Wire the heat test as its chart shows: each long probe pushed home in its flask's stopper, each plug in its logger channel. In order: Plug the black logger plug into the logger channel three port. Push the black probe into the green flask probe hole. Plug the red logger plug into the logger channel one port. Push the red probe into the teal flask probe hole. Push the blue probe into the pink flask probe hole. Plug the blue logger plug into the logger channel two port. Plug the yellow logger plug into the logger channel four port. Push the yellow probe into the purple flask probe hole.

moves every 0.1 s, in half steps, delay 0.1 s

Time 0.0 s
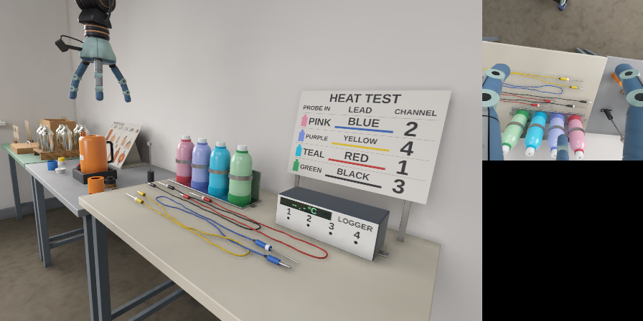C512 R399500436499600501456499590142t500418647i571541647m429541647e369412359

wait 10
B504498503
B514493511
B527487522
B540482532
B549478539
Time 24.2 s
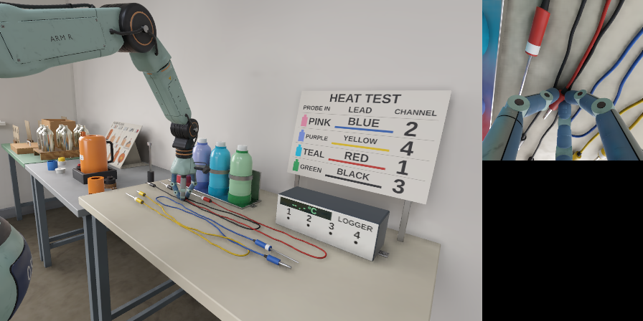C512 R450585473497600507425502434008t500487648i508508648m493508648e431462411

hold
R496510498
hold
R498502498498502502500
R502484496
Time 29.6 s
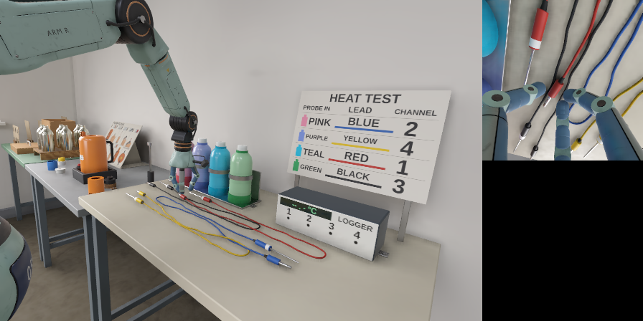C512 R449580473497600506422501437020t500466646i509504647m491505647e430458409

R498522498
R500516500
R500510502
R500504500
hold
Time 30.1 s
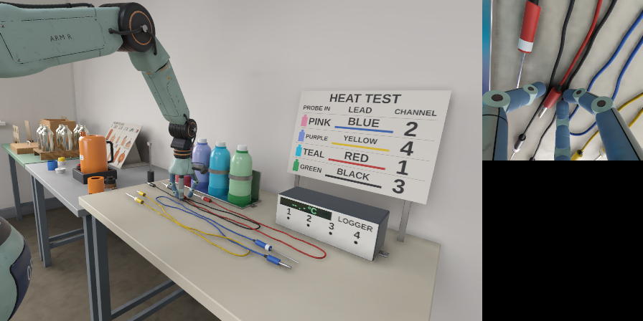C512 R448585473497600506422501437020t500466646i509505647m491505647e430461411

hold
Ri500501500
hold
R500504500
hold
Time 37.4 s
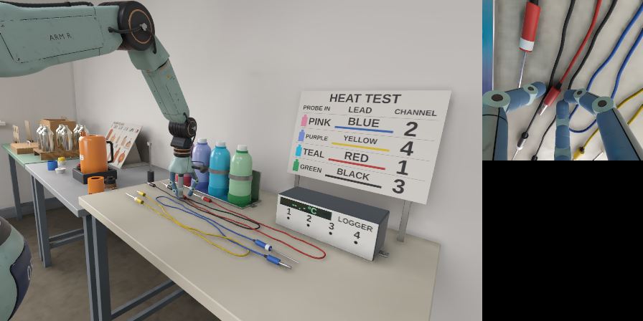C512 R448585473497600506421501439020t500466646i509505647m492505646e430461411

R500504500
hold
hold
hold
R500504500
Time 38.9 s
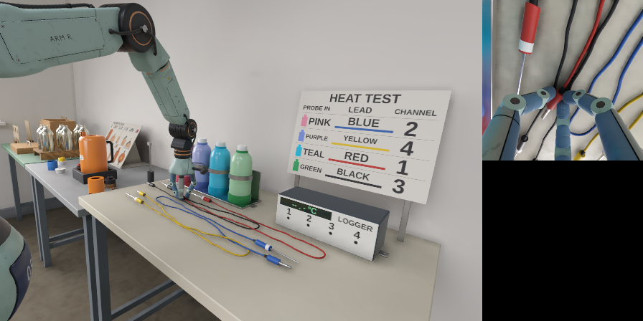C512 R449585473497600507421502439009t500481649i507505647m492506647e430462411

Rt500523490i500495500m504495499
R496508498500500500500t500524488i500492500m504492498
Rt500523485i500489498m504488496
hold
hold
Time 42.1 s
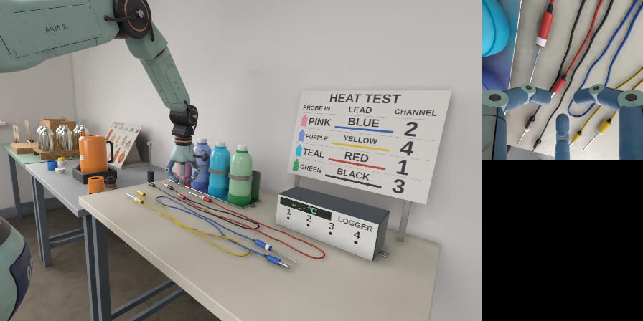C512 R449575474497600506423502437032t500475633i521512633m479512633e429455408

R500500500
hold
Rt500502503i492496502m508496502
hold
Ri492496502m508496502
Rt500500502i492495502m508495502
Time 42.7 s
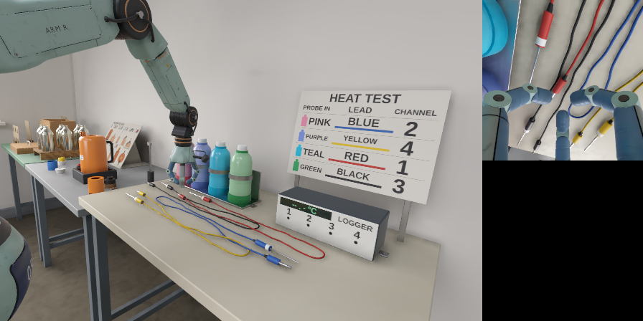C512 R449575474497600507423502437023t500477636i515509635m485509635e429455408

Ri492495501m508495501
Ri492495501m508495501
Rt500499501i492495501m508495501
Rt500499501i493496501m507496501
Rt500499501i495498502m504498502
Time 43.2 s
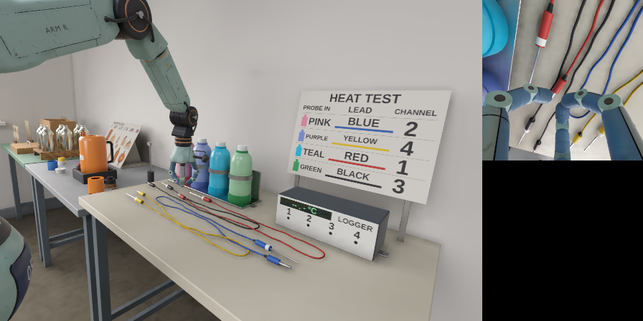C512 R449575474497600507423502437009t500476638i507503638m494503638e429455408

Rt500499501i497500503m502500503
Ri499501503m500502503
Rt500499502i501502504m499502504
Rt500498503i502502504m498502504
Rt500496504
R498504498t500491506
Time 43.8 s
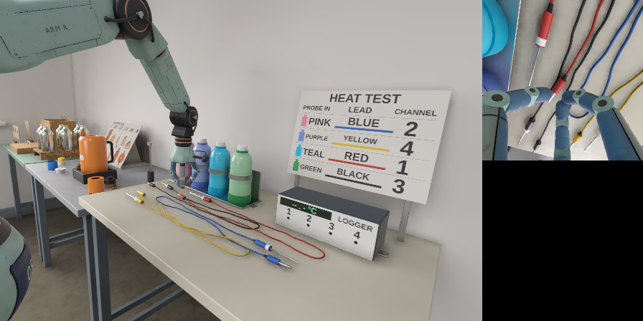C512 R449575474497600507423502437013t500475641i508504645m492504645e429455408

R496510498
R494518496
R494524496
R496528496
R496532496
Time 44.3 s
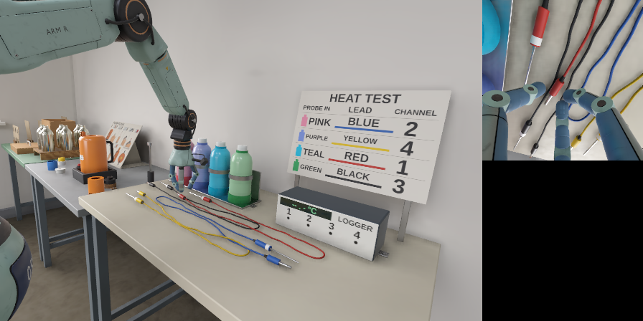C512 R448578473497600507423502437020t500466646i509505647m491505647e429457409

R498528498
R498524500
R500516500
R500508500
R500504500
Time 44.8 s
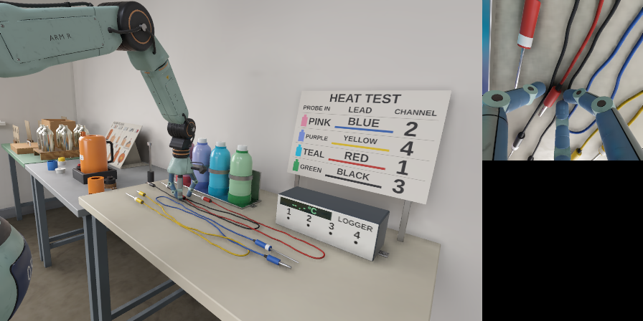C512 R447585473497600507423502437020t500466647i509505647m491505647e429461411

hold
hold
Rt500506500i499499500m502499500
Rt500514502
Rt500514501
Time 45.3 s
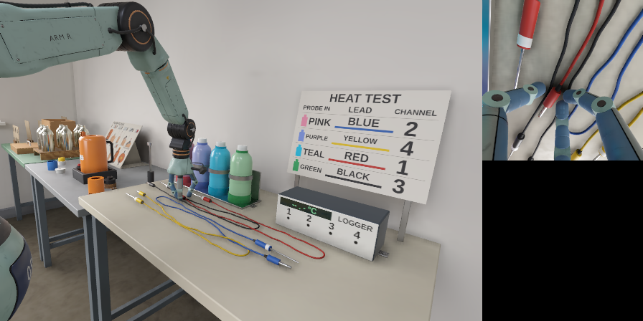C512 R447585473497600507423502437019t500467647i508505647m491505647e429461411

Rt500515500
Rt500510498
Rt500515497i498499500m503499499
Rt500519494i496498499m504498498
Rt500523491i495497498m506497496
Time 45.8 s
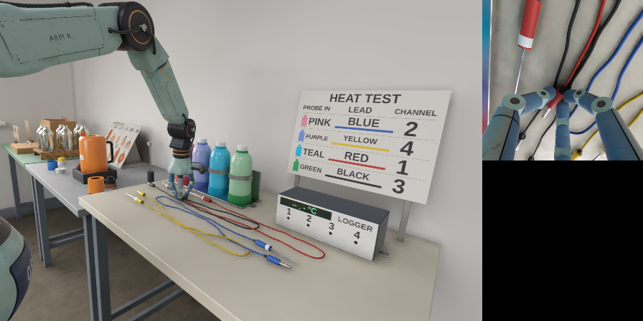C512 R448585473497600507423502437010t500482648i508505647m492505648e430461411

Rt500523488i494494497m506493495
Rt500522487i494489496m506489494
Rt500519486i493484494m506484493
hold
R498502498
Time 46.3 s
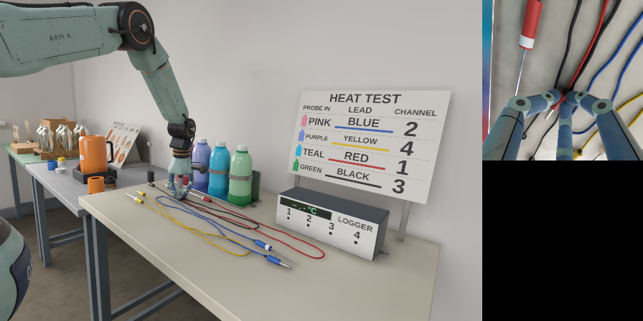C512 R448585473497600507423502437007t500488647i507509648m493509647e429461411

R502486496498502500500
R508466492498504500500t500492504i500493497m500493499
R521452479500510502500t500486508i501497498m500495500
R536446461498518502500t500491505i500500499m501500500
R550450446496528502500t500498501i500502500m501502500
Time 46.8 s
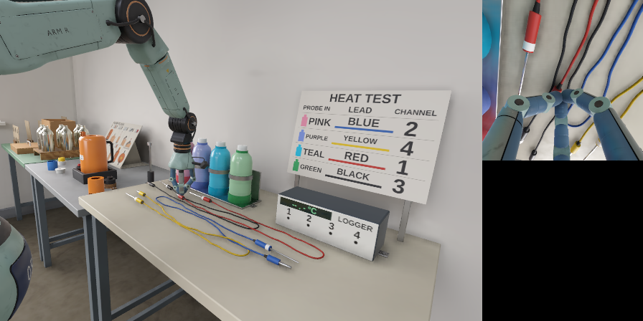C512 R450579471497600506420502440003t500487646i507501646m492501646e430456408

R538472460498522502500t500503498
Ri499502501m500502500
R500500500
R500500500500500500500i499501500
hold
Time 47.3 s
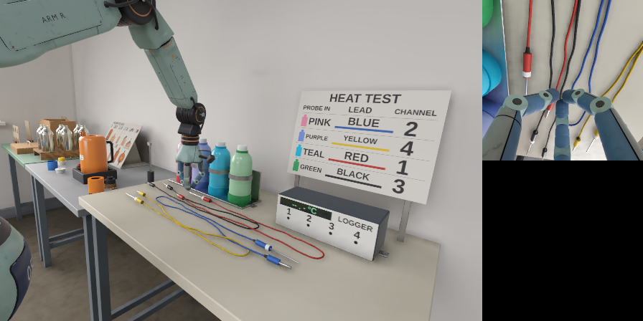C512 R457572463497600506413500451005t500486647i507504647m492504647e433449402

R500500500
hold
hold
R498498500i501501499m500501499
R488490501500498500500t500495494i514508486m487508486
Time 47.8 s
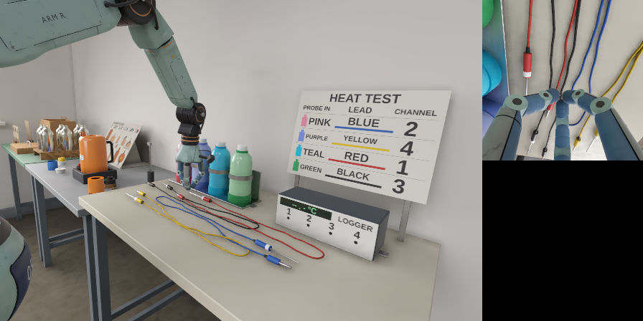C512 R457572463497600506413500451005t500486646i507504647m492504647e433449402

R472480509500496500500t500490486
R453474526498492500500
R438474545498488502500
R423478565498484502500t500499495
R415484578498482502500t500499500
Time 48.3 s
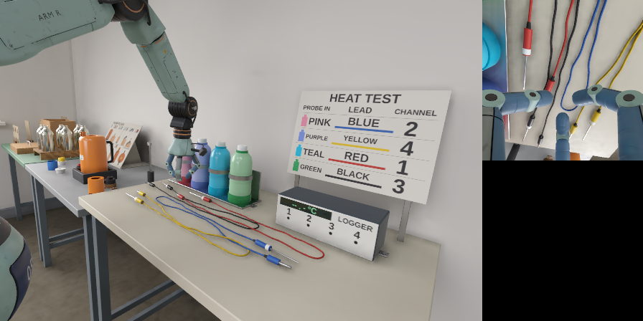C512 R447567468496600505416499446030t500477633i520511633m481511633e428447404

R412490586498482500500t500498501
R410496590500482500500t500499501
R412504588502484500500
R416512586504486498500
R429520575504490498500
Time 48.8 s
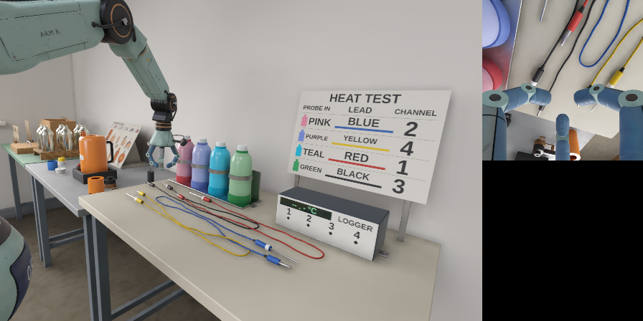C512 R424565491495600503426498433032t500476633i521512633m479512633e415458415

R443528562504492500500
R460534544506494500500
R475536527
R487530513
R496524506502498500500
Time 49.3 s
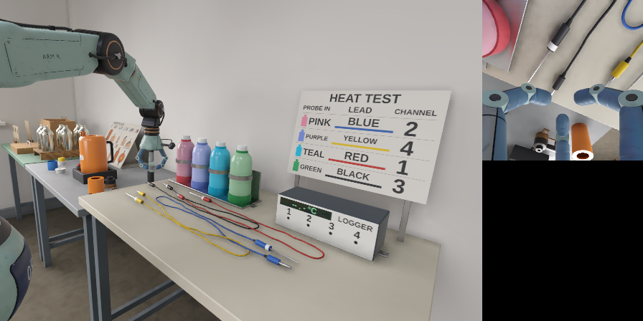C512 R410572506496600505431501428032t500476632i521512633m479512633e406475423

hold
hold
R500500500
hold
Rt500501504i492496503m508495503
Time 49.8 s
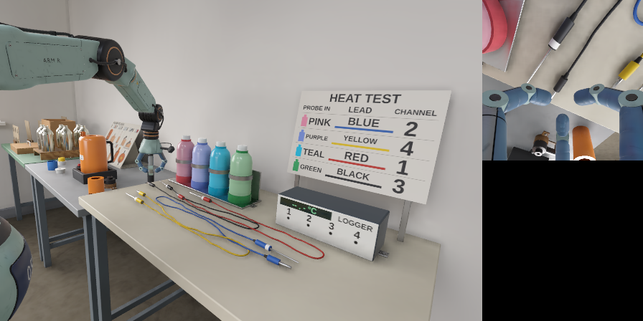C512 R409575506496600506431502427032t500476632i521512633m479512633e406477423

hold
Ri492495502m508495502
Ri492495502m508495502
Rt500500501i492495501m508495501
Ri492495501m508496501
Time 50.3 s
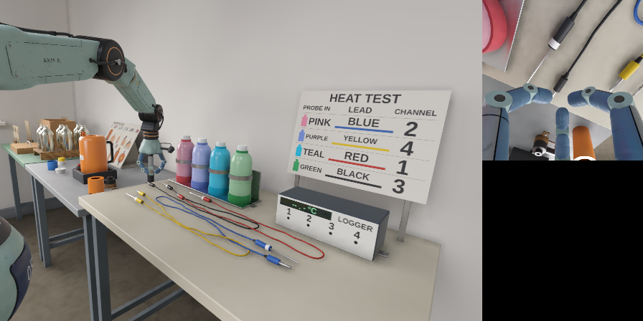C512 R409575506496600506431502427019t500477636i513507636m488507636e406477423

Rt500499501i492495500m508496500
Rt500499501i493496501m506497501
Rt500499501i495498502m504498502
Rt500499501i497500503m502500503
Rt500499501i500501503m501501503
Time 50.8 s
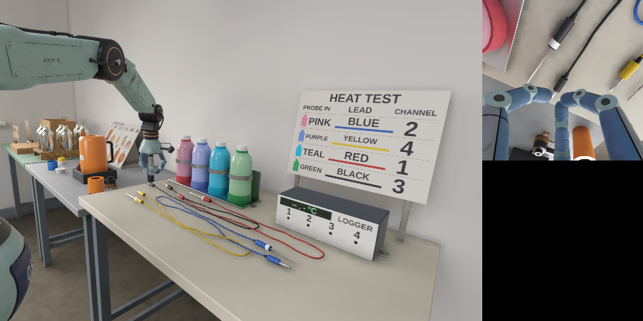C512 R409575506496600506431502427009t500476638i506502640m494502640e406477423

Rt500499502i501502504m499502504
Rt500499502i502502504m498502504
Rt500497504
R500504498t500491506
R498510496
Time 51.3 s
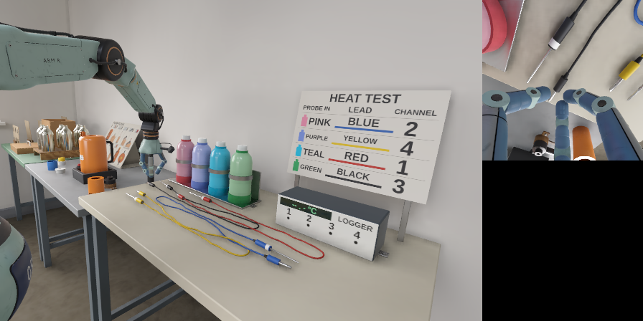C512 R409575506496600506431502427015t500473642i509505647m491504647e406477423

R498516494500502500500
R496522492
R496528492
R498532494
R500530496
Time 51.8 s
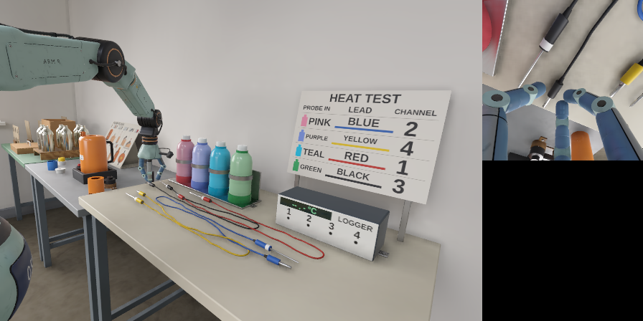C512 R408581504496600506431502428020t500466646i509505647m491505647e406478423

R500524498
R500516500
R500508500
R500504500
hold
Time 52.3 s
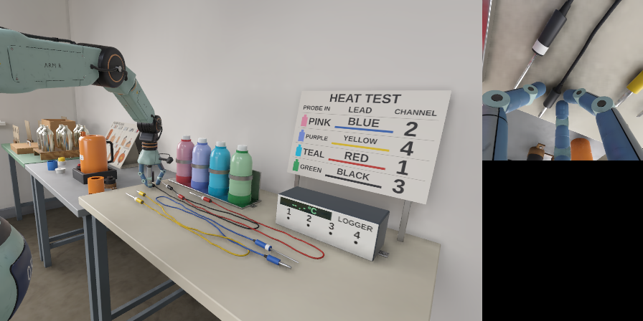C512 R408586504496600506431502428020t500466646i509505647m491505647e406481424

hold
hold
Rt500513502i498499500m502499500
hold
Rt500515501
Rt500512499m501500500
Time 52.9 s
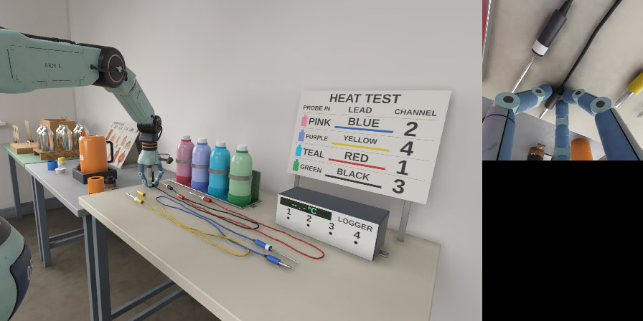C512 R408586504496600506431502428011t500477648i508504647m492504647e406482424

Rt500517496m502500499
Rt500522493i499498499
Rt500524490i498495498m503496498
Rt500525487i498490496m503491496
Rt500523485i497484494m504485495
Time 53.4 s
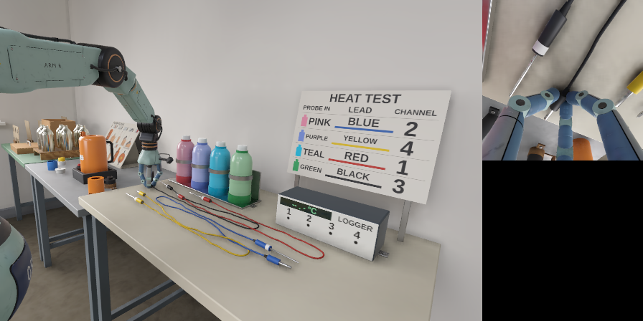C512 R408586504496600506431502428010t500487648i508510648m493510648e406481424

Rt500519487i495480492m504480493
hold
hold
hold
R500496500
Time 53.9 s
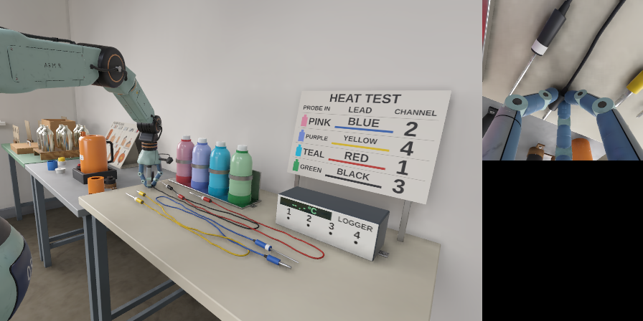C512 R408586504496600506431502428008t500484647i508507647m493507647e406481424

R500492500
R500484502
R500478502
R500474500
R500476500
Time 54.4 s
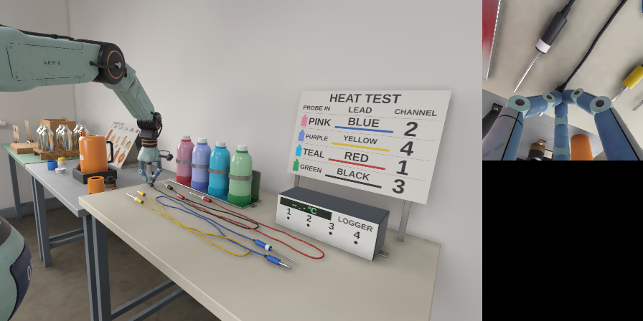C512 R408582504496600506431502428000t500492644i508500645m492500646e406479424

R500480500t500494503i499504501m501504501
R500488500
hold
hold
R500500500t500495500i501501500m499501500
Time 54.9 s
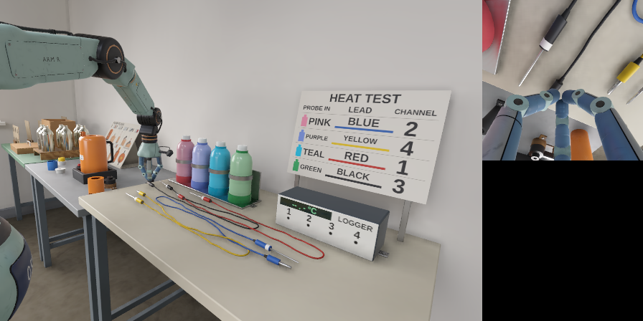C512 R408578504496600506431502428004t500487647i507504646m493504647e406476423

Rt500486500m499501500
Rt500485500
Rt500484500
hold
hold
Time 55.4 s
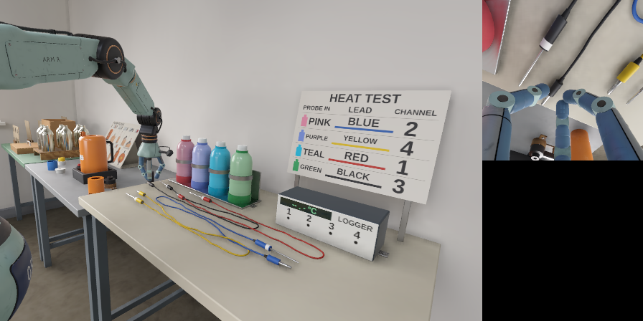C512 R408578504496600506431502428017t500469647i508505646m492505647e406476423

hold
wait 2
R498506500500504500500
R496512500500506500500
R496520500500508500500
R496524500500510500500
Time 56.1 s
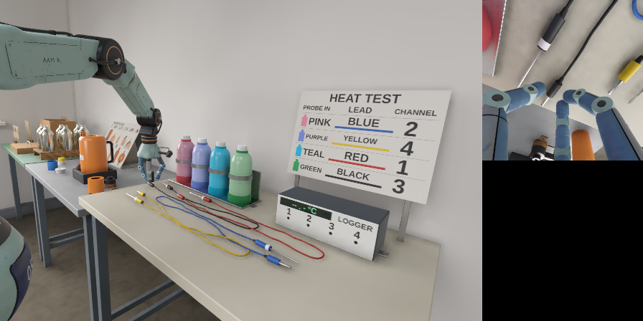C512 R408580504496600506429502430019t500466647i508505646m492505647e406477423

R498524502500508500500
R500520502
R500516500
R500510500
R500506500
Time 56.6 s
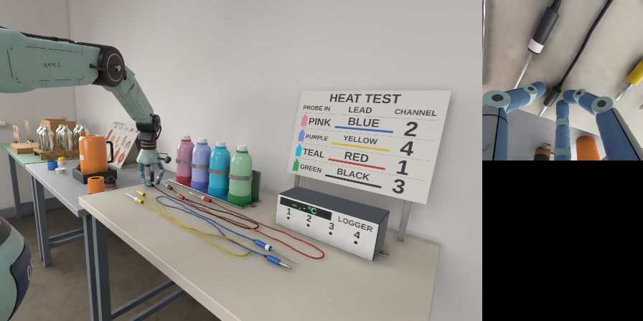C512 R407585504497600506425502434019t500466647i508505646m492505647e405481424

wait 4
R500502500
hold
R500504500
Ri501501501
R500504500500502500500
Ri502502502m499501500
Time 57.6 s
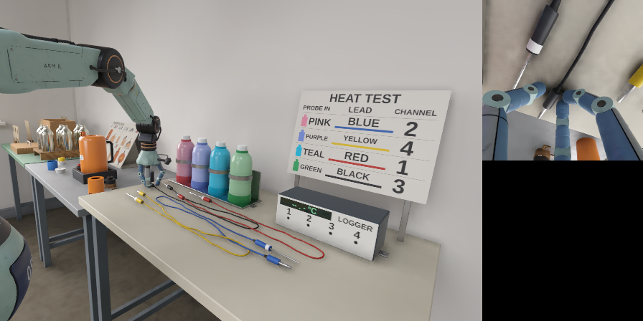C512 R407586504497600506425502434019t500466647i508504646m492505647e405482424

Ri503502502
Rm498501499
Ri504503503m499500500
Ri505503503m500499500
Rt500515500i501500501m502499500
Rt500515501i500500501m503499500
Rt500516500i499499501
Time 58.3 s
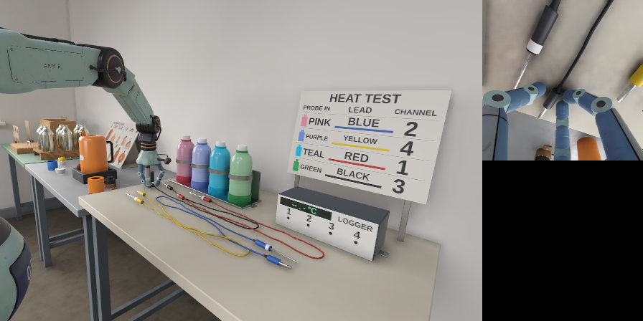C512 R407586504497600507425502434018t500468647i508505647m491505646e405482424

Rt500509499i498499501
Rt500513497m502498500
Rt500517495i498497499m503496499
Rt500521493i498497498m503494498
Rt500522490i498495497m504492497
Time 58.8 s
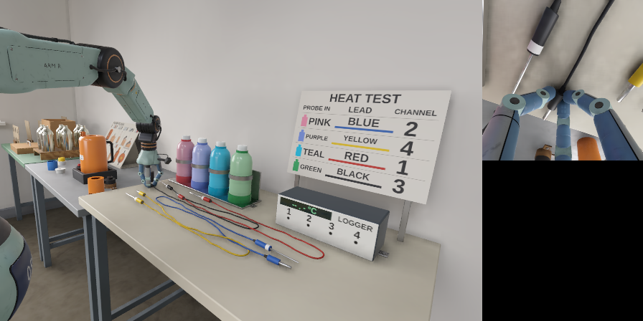C512 R408586504497600507425502434009t500481648i507506648m492506648e405482424

Rt500523487i499492495m504489495
Rt500522486i499489495m505486494
hold
hold
R498502498t500499499i499492500m500493498
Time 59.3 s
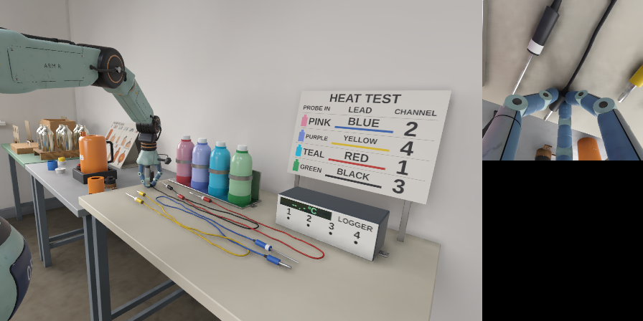C512 R407586505497600507425502434009t500485647i508508647m493508647e405482424

R498496498i498488499m500489497
R500488498i497485499m500486496
R500480500t500506498i497485498m501486496
R500474500t500514496i497489497m503489497
R500474500t500522492i497493495m504494497
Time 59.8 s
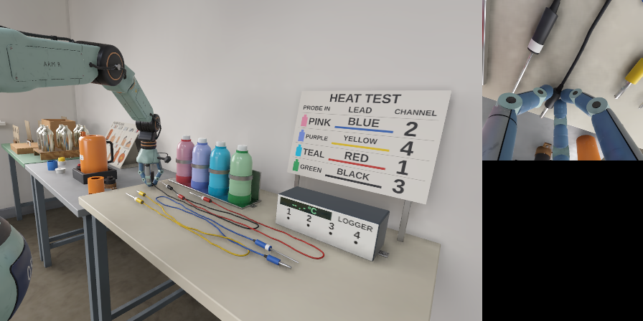C512 R407584504497600506425502434010t500476649i507501648m492500646e405480424

R500480500
R500488500
R500494500t500510496i500503498m502504500
Rt500514493i501504498m502505499
Rt500517491i502504498m502505499
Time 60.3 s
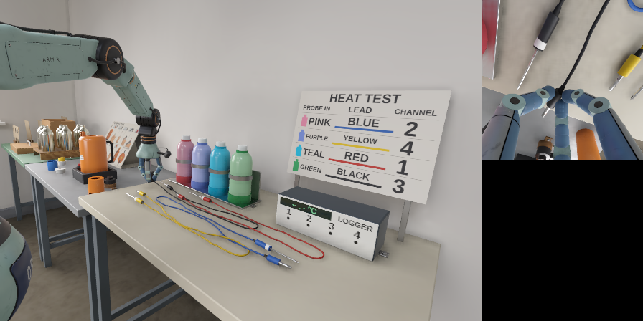C512 R407579504497600506425502434008t500480649i507504647m493504647e405476423

Rt500508495i500501499m501501499
Rt500496502i499498500m500498500
Rt500491505m499496500
Rt500491505
Rt500486502i500499500m498499500
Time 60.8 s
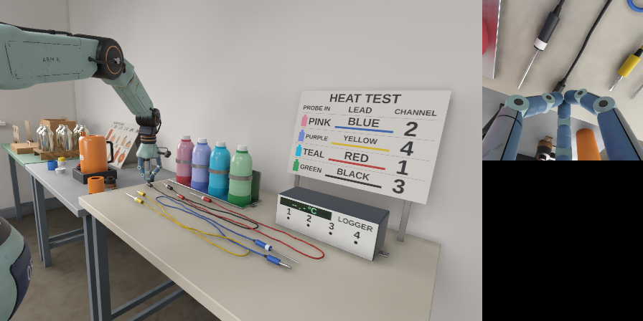C512 R407579504497600506425502434003t500490644i508506646m493506646e405477423

Rt500483501
Rt500483500
Rt500488500
Rt500494500
hold
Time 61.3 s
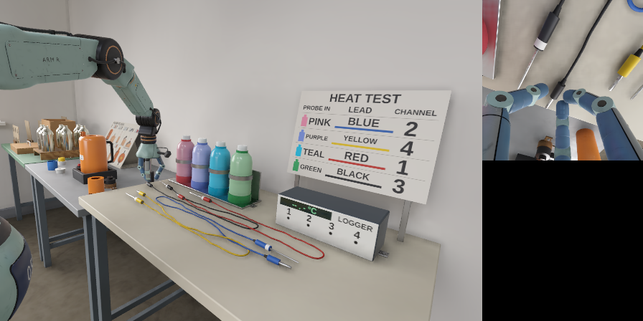C512 R407579504497600506425502434018t500469646i508505646m491505646e405477423

hold
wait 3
R496506500
R494512498500498500500
R494518496
R494522496500498500500
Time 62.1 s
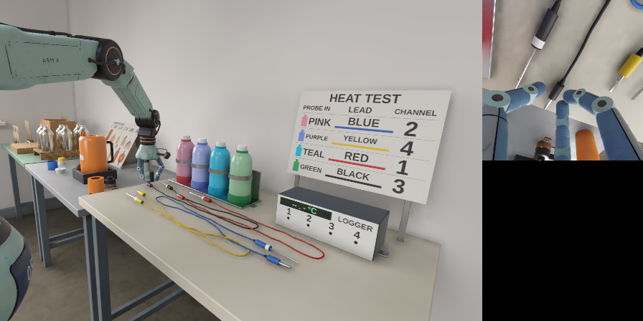C512 R407581504497600506425502434019t500466646i508505646m491505646e405477423

R496522496
R498520498
R500516500
R500510502
R500504500
